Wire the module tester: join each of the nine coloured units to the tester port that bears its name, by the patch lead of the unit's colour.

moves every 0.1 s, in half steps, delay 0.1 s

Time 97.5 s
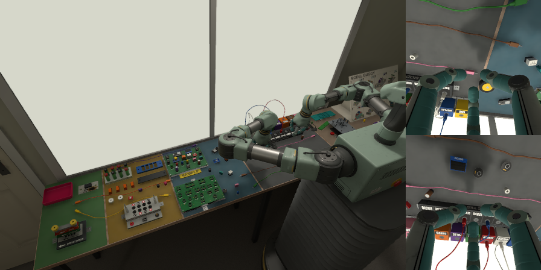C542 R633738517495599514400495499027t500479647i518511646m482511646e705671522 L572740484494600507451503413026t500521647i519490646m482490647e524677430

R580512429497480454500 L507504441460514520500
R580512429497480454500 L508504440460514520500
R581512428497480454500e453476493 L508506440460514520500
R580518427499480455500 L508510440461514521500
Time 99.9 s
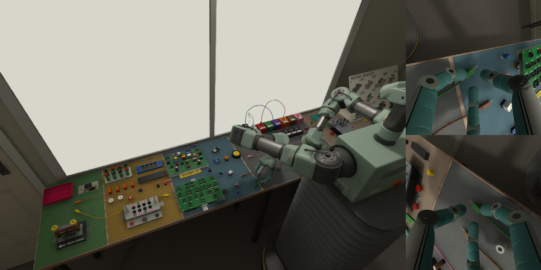C542 R672763491561576521428565474027t500479647i518511646m482511646e679677517 L568763451454576455445435447026t500521647i519490646m482490647e539683452

R511528502 L495528492498502503500
R507528500501500498500 L497528493
R504522500 L499522495
hold
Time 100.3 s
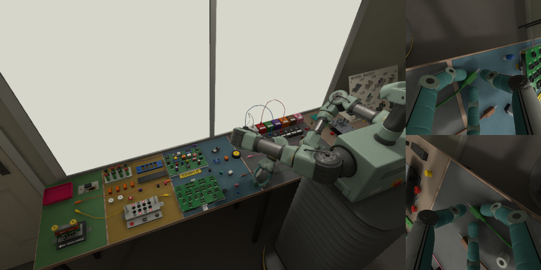C542 R673768492564574522430567476027t500479647i518511646m482511646e678682516 L567768449452574454446433449026t500521647i519490646m482490647e540687452

L501504498
Rm500501501 Li500498501m500498501
Rm500502501 Li500497501m500497501
Rm500502502 L501500498m499496501
R504502500t500509500i494498501m506499501 Lt500495500i494501501m507501501
Rt500502499i499501500m501501500 L501502498i491503501m509502501
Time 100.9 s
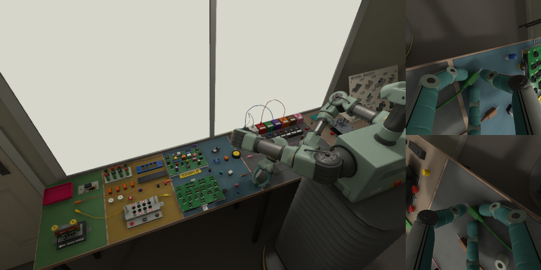C542 R673768492564574522430567475024t500479647i518509646m483508646e678683516 L567769450452575454446433449024t500521647i518492646m482492646e540689452

Rt500507497i492497497m507498497 Lt500494500m504500501
Rt500511495i486494493m514494493 Lt500494500i495501500m505501500
Rt500515494i483491491m517491491 Lt500495500i500497500m500498500
R501498498m515492492 Lt500497498i494501497m506501497
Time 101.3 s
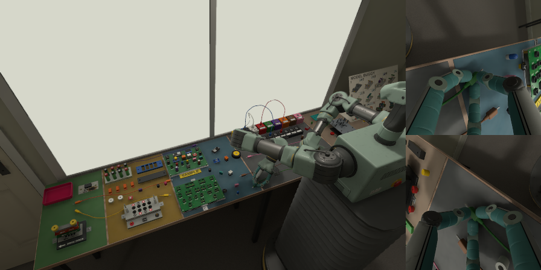C542 R674769492564574522430567475008t500490643i512505644m488505644e678684516 L567769450452574454446433449010t500513647i512496647m488496647e541689452

Rt500505498 Lt500495496i488504494m512504494
Ri485495492m515495492 Lt500492495i484506492m516506492
Rm515496492 Lt500491495i482507490m518508490
Ri485496492 Li482507489
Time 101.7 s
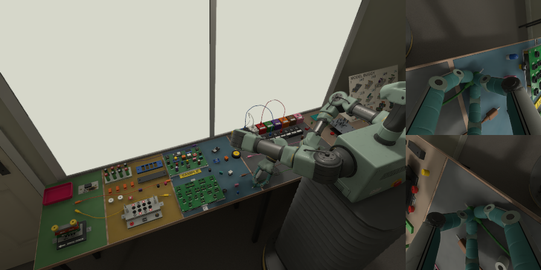C542 R673769492564574522430567476004t500493643i511503644m489503644e678684516 L566769449452574454446433449004t500508643i511497646m489497646e540689452

Li481506489m518507489
Lt500495497m519506489
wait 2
R501492498499500502500 L503490499501500498500
R501480498500500504500m515497492 L503480499504500498500m519505489
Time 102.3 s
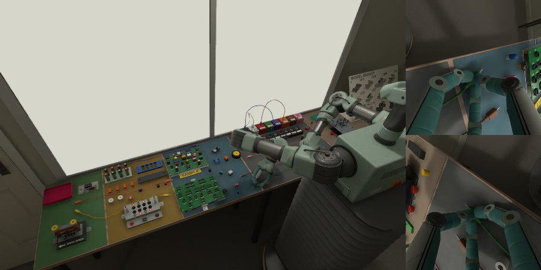C542 R673769492564574522430567476004t500493643i511503644m489503644e678684516 L566769449452574454446433449003t500507643i511498646m489498646e540689452

R499464497497500510500i484497492 L504464500506500494500i481505489
R498450496497500512500e530462516 L504448500510500492500e476466481
R498444496496500514500 L506442501511500490500t500496498
R498448496495500511500t500503498m516497492 L506446501509500489500i480505489
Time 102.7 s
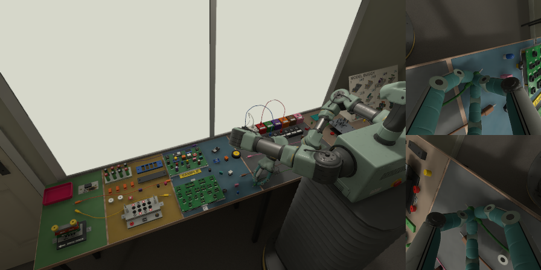C542 R673765492561577521428564475004t500493643i511504644m489504644e680680517 L567765450454577456444436447003t500507643i511498646m489498646e538685451

R499460497497500510500 L504460500507500492500m520505489
hold
hold
Li480504489m520504489
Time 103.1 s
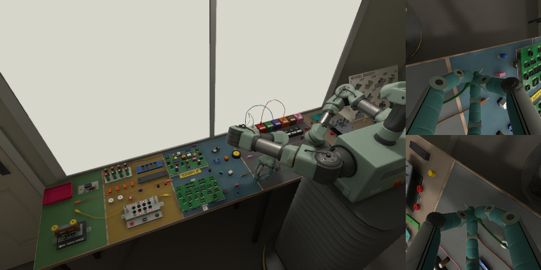C542 R672758492556581519424559473004t500494642i511504644m489504644e684674519 L567758450458581460441442444003t500507643i511498646m489498646e535680448

Ri483497491
hold
Rt500502499
Rm517497491 Lt500497499
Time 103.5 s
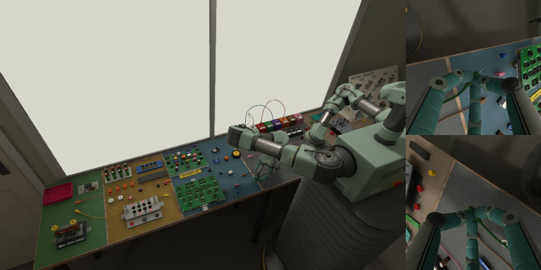C542 R672758492556581519424559473004t500494642i511504644m489504644e685674519 L567758450458581460441442444003t500507643i511498646m489497646e535680448

hold
hold
R500500500 Lm521504488
Li479504488
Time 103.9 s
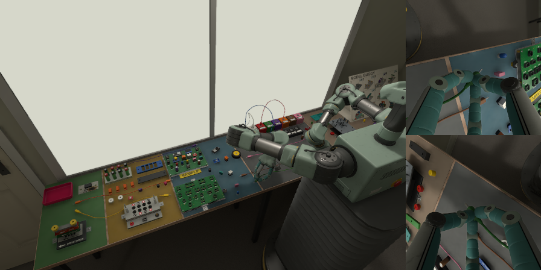C542 R672758492556581519424559473004t500494642i511504644m489504644e684674519 L567758450458581460441442444003t500507643i511498646m489497646e535680448

hold
Ri482497491
Rt500501500 Li479503488
R504494498i482497490m518497490 L503494499
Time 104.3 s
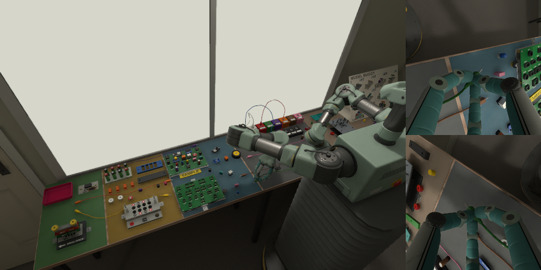C542 R672758492556581519424559473004t500494642i511504644m489504644e684674519 L567758450458581460441442444003t500507643i511498646m489497646e535680448

R502482501500502504500 L502482501503498499500
R498466503501504510500 L502466504507496497500t500498499m521504488
R494438510503510518500 L505438508514494492500
R488414516503514525500 L507416516522492487500
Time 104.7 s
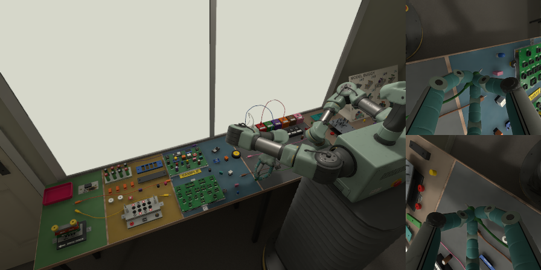C542 R672755492554582519422557474004t500494643i511504644m489504644e686672520 L567755451459582461441443442003t500507643i511497646m489497646e535678447

R477404530504518533500e575422511 L511404532528488484500e469436458
R463410545505520538500e584438509 L518408551533486480500t500499499
R450432563506522541500e588468509 L525428571537484478500
R439452578506522544500e576492506 L530448586539484479500
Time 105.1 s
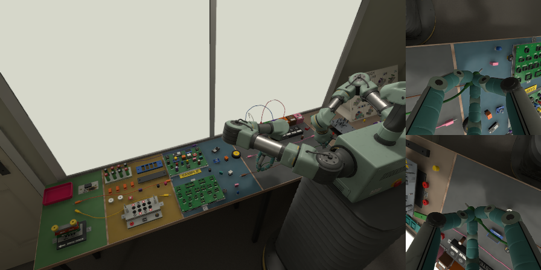C542 R667741497540590516411542484004t500494643i511504644m489504644e696660521 L569741457469591472441459431003t500507643i511497646m489497646e530668441

R432468585506522544500i481497490e569516506 L533464597540484477500
R430474589506522544500t500500499 L533472600540484477500t500499500
R428476587506524544500m519497490 L533474600540484477500m522503488
R429476586508524545500t501500500 L533472600540484477500
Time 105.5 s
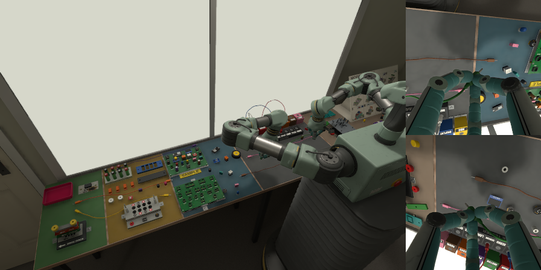C542 R655736511519597516402520497004t500493642i511504644m489504644e707659522 L575736473483598491444483419003t500507643i511497646m489497646e528667439

R430476584508522545500 L534472598540484477500
R430474584508522545500 L534472598540484477500
R429476586508522545500 L534474598540484477500
R428476587508522545500 L533474600541484478500i478503488
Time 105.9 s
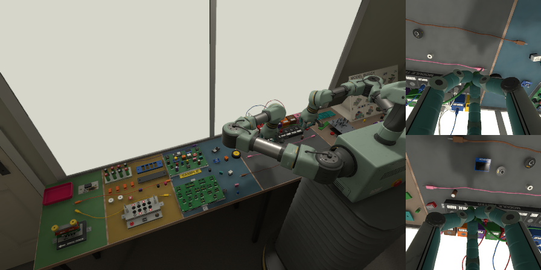C542 R643732526497598518401495510004t500493643i511504644m489504644e713664522 L581732490496599511451508413003t500507643i511497646m489497646e529670439

R429478586506522544500m519498490 L534476598541484478500
R428476585506522544500t500500501 L534474598541484478500
R429476583506522544500 L534474598540484477500e514550515
R429476583507524546500 L534478598540484477500t501500500m522503487
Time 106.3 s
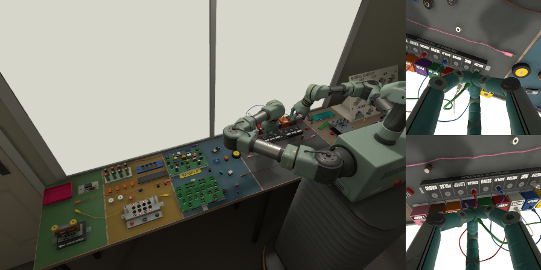C542 R630729541476594523407471522004t500493643i511504644m489504644e715670522 L586728507506594533462533414003t500507643i511497646m489497646e530675441

R429480583508522545500 L532492594541484475500
R430486581508522545500t500499500 L528512589540484477500
R435512573508522545500 L522548576539484479500
R443542564508522545500i481498489 L514578562534486483500
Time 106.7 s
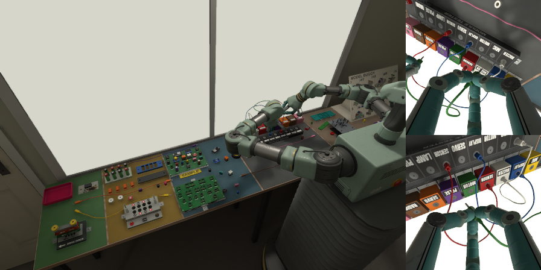C542 R618726555458585531420449532004t500493643i511504644m489505644e712677522 L591727524514583553475555420003t500507643i511497646m489497646e533685444

R455574547506520541500 L508600545528488484500
R465590535505518534500m518498490 L505602534523492488500
R472592523504512524500i482498490 L503594525517494491500
R477582514504508516500 L504582521t500501500
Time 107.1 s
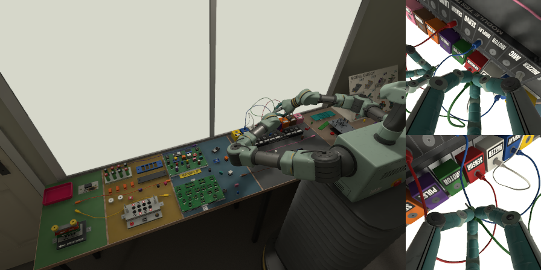C542 R610737564445574539437432538005t500493643i511504644m489505644e710691520 L593742532517573566486568428003t500507643i511497646m489497646e537701441

R482566510 L503564518
R487550506i481498490 L505550515503500499500
R492530505t500507497i485494492m515493492 L505530508t500500501i478503487
R496514500
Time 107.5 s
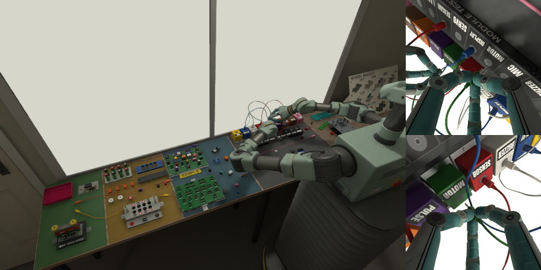C542 R607748566442570541442429539005t500493643i511504644m489504644e708701517 L593753536517571569488571430004t500508643i511497646m489497646e540710439

hold
Rt500506497i484494492
Lt500501500m523503487
Rm516494491
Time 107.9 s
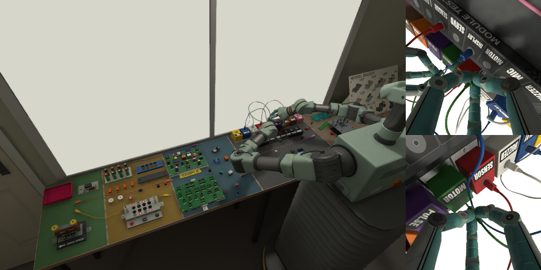C542 R606750566442570541442429539003t500494643i511504645m489503645e706702516 L593754536517570569488571431004t500508644i511497646m489497646e541712439

R503498495i484493491 L502500497
R507500492498500499500t500506497 L501504494498500499500
R509502489498500496500 L502508492
R510504487 L502510489
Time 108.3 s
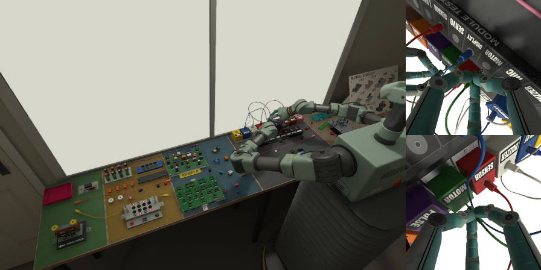C542 R607750566442570541442429539003t500495643i511503645m489503645e707702516 L593755536517571569488571430004t500508643i511497646m489497646e541712439

L501510494498500499500
R504504498 L499508497
R501502503m517493491 L498506503i477502487
R499504506 L500504504
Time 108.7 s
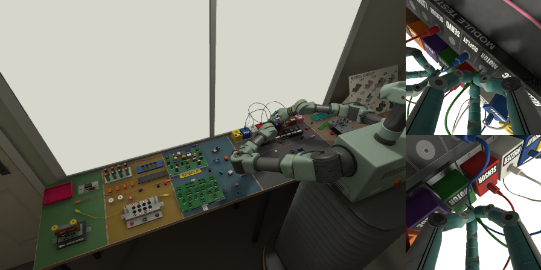C542 R608751565443571541441430540003t500495643i511503645m489503645e707702516 L593757535518571568488570430004t500508643i511497646m489497646e541713438

R498502503498500499500 L500504504t500501501
R500506500t500507496 L501506503
R501508498i483494490 L501508498
R502510497 L502512497
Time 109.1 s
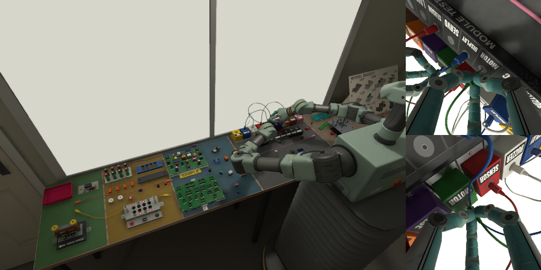C542 R607752566443572540440431540003t500495643i511503645m489503645e706702516 L593758536518571568488570430004t500509644i511497646m489497646e542713439

R502510497 L502510497
Lt500499500
hold
hold
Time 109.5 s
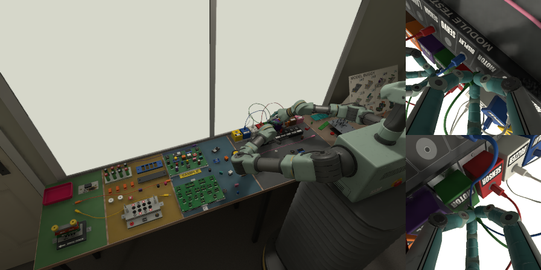C542 R607753566443572540440430540003t500495643i511503645m489503645e706703516 L593759536518571568488570430004t500509644i511497646m489497646e542714438

hold
R499508497t500508495i481492488m519492488 L501506498t500499499i477504486m523504486
R501512498i480492488m520492488 L501512498
R502514497 L501514498
R502512497t500509495i480491487m520491487 L501512498t500498499i475505485m525505485
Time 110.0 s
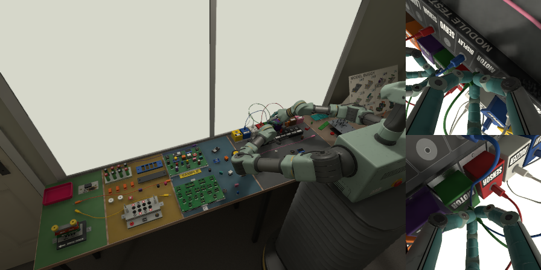C542 R607754566443572540440430540002t500496642i511504645m489504645e706703516 L593760536518571568488570430004t500508644i511497645m489496645e542714438

R501508498i479491487 L501506498t500496498i471507481m528507481
R501504498 L503500499i477506486m523507486
R501502498t500502498i485494491m515494491 Lt500499499i492502496m508502496
Rt500493502i496500498m504500498 Lt500502500i501500500m499500500
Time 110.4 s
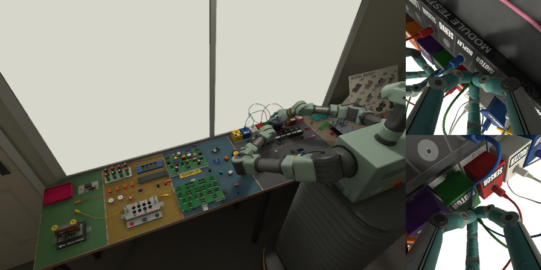C542 R607754566443572540440430540002t500497642i511504645m489504645e706704516 L593760536518571568488570430003t500507643i511497645m490496645e542715438

Rt500486504i504504501m496505501 L501500498t500503500i502499500m498499500
R501502498t500486505i505505502m495505502 Lt500505501i502498500m498498500
Rt500490503i504505501m495505501 Li502498500m498498500
Rt500496501i503504501m497503501
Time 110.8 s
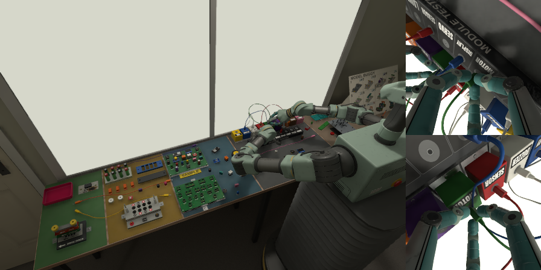C542 R607755566443572540440431540017t500484646i515508646m486508646e706704516 L593761536518571568488570430010t500511644i514495646m487495646e542715438

Ri501501500m499501500
R502494497 L501494498t500502501i501499500m499499500
R501484498i499499500 L503482499t500504502i501498501m499498501
R498472499t500499501 L502470501t500504502i501497501
R498468499 L502468501t500504502m499498501
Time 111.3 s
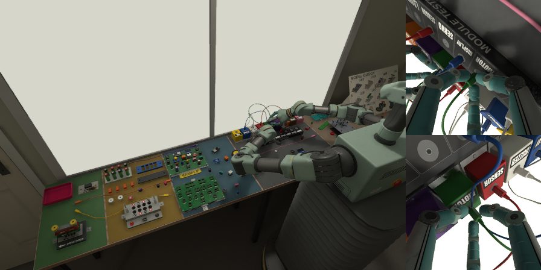C542 R607754566443572540440431540021t500482646i516510647m484510647e706703516 L593760536518571568488570430014t500514645i515494646m485493646e542714438

R498474499t500501500 L503474499
hold
Lt500501500
hold
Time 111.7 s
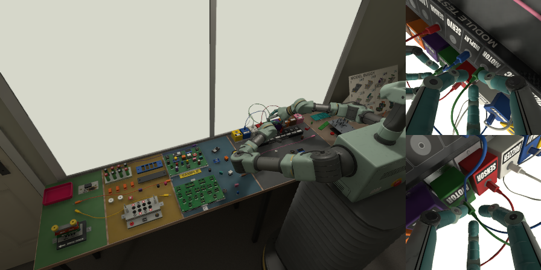C542 R607750566443572540440431540021t500482647i515509647m484510647e706701517 L593756536518571568488570430019t500517647i515492647m485491647e542712439

Rt500504500i496498500m504498500 Lt500495500i496502500m504502500
Rt500505500i496497500m504497500 Li495502500
Rt500505500i496497500m504497500 Lt500495500m505502500
Rt500505500i495497500m505497500 Lt500495500i495503500m505503500
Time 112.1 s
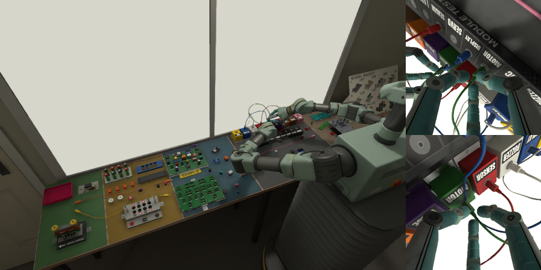C542 R607750566443572540440431540014t500486647i513507647m487508647e706701517 L593756536518571568488570430012t500514647i512493647m487493647e542712439

Rt500501500i495497500m505497500 Lt500499500i495503500m505503500
Rt500499500i495497500m505497500 Li495503500m505503500
Ri497498500m505497500 Li495503499m503502499
Rt500506498i493496496m506497496 Lt500492497i491505495m509505495
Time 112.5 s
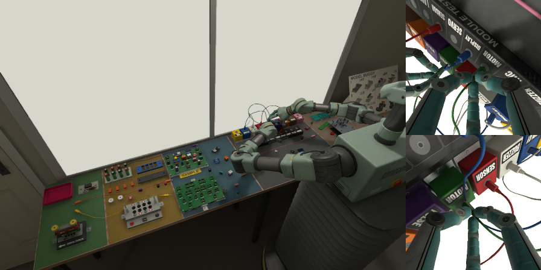C542 R607750566443572540440431540007t500487647i509505648m490505648e706701517 L593756536518571568488570430006t500512647i509495648m491495648e542712439

Rt500515493i482490488m517491488 Lt500490496i490505493m510506493
Rt500523487i473485478m526486478 Lt500493497i492504495m509504495
Rt500521487i471485476m528485477 Lt500495498
R501502498t500518489i474486479m525487480 L501502498
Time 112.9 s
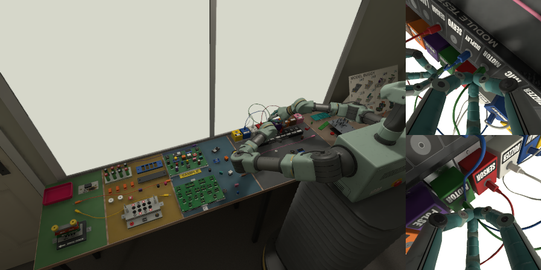C542 R607750566443572540440431540000t500494644i507503646m493503645e706701517 L593756536518571568488570430001t500508646i508496647m492496647e541712439

R504506498t500512493i479489485m520490486 L501506498
R506508494t500508496i485492490m515492491 L499510495
R510512492t500500503i501501501m498502502 L499512490
R509518494 L499518490
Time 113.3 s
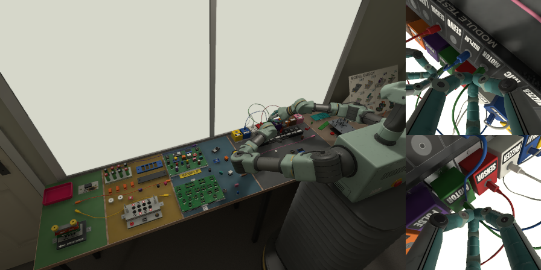C542 R607750566443572540440430540000t500494644i506503646m494504646e706702517 L593756536518571568488570430001t500507645i508495647m492495647e541712439

R508524495t500502502 L500524493
R505528496t500505500m499499500 L500532493t500496498i490506494m510507494
R504532498i499497499m501497499 L500532496t500497498
R504528498t500505496i493492495m507493495 L502526497t500498499i493505496m507506496
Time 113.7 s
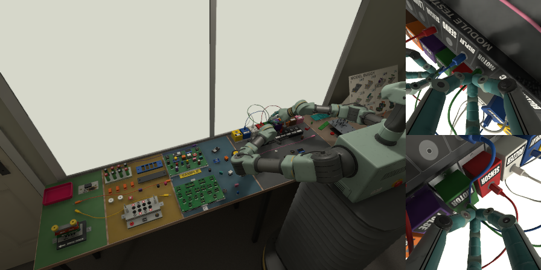C542 R608752565443571541441430540001t500496647i507508647m492508647e707703516 L593758535518570569488571430000t500506645i507495647m493494647e542714438

R499498502500500500500 L500498500500500500500
Rt500503497
Rt500504498m508491496
Ri492493496m508493496
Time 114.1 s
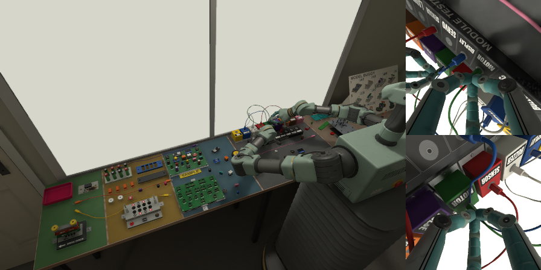C542 R608752565442571541441429539000t500496646i507506646m492506646e707704516 L593758535518570569488571431000t500506645i507495647m493495647e542714437

Rt500507497i491493495m509493495
Rt500508496i490492494m510493494
Rt500504498i495495497m505495497
Rt500503499i496496498m504496498
hold
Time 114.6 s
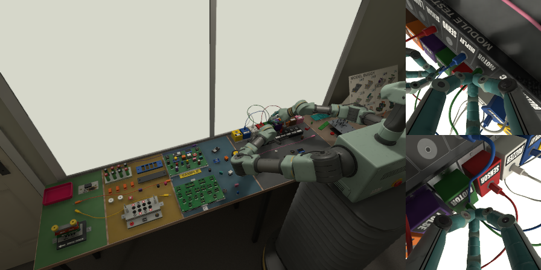C542 R608752565442571541441429539000t500495647i507506647m493506647e707703516 L593758535518570569488571431000t500506645i507496646m493495647e541714437

Rt500503498 Lt500498499
L501504498t500502500i498501498m502502498
Lt500510501i506497499m494497499
Rt500503498 Lt500514501i510494500m489495500
L501500498i511493501m489494501
Lm491496501
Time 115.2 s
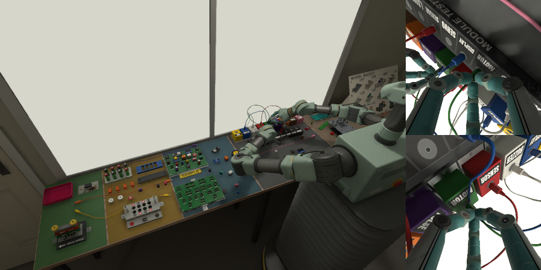C542 R608752565442571541441429539000t500495646i507506647m493506647e707703516 L593759535518570569488571431010t500514646i511494645m489493646e542715437

Ri496497497 L499492497i504498500m497498500
L498486492i501500500
L496478484
L495466474
